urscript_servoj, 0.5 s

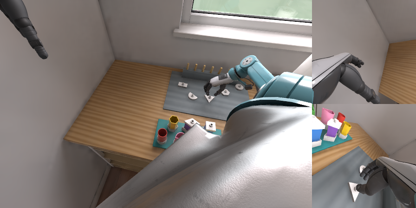R joints -15 51 32 61 90 -78 -89, 261 -605 78, 0 1 -100, 78 63 1, 24, tips 14 27 124, 21 67 126, 4 66 125. L joints 104 5 -69 88 64 -105 74, 472 -27 499, 0 0 -100, -100 0 0, 96, tips 15 12 123, 21 -106 124, 4 -106 125. Torso joints 471. Base. Head -40 54. Camera 82 -47 659, 45 -38 -81, -64 -77 0
servoj([-0.2575, 0.8873, 0.5574, 1.0695, 1.5749, -1.3586, -1.5460]) # right
rq_move(190) # right
set_thumb([0.014, 0.027, 0.124]) # right
set_index([0.021, 0.067, 0.126]) # right
set_middle([0.004, 0.066, 0.125]) # right
servoj([1.8159, 0.0942, -1.2105, 1.5303, 1.1091, -1.8399, 1.2939]) # left
rq_move(0) # left
set_thumb([0.015, 0.012, 0.123]) # left
set_index([0.021, -0.106, 0.124]) # left
set_middle([0.004, -0.106, 0.125]) # left
set_torso([0.471])
set_base([0.000, 0.000, 0.0000])
set_head([-0.6956, 0.9411])

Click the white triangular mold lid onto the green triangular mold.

servoj([-0.1957, 0.8851, 0.5304, 0.9725, 1.5530, -1.3089, -1.5544]) # right
rq_move(189) # right
set_thumb([0.015, 0.027, 0.125]) # right
set_middle([0.004, 0.067, 0.125]) # right
servoj([1.8159, 0.0935, -1.2109, 1.5289, 1.1092, -1.8398, 1.2932]) # left
set_base([0.000, 0.000, -0.0001])
set_head([-0.6938, 0.9386])
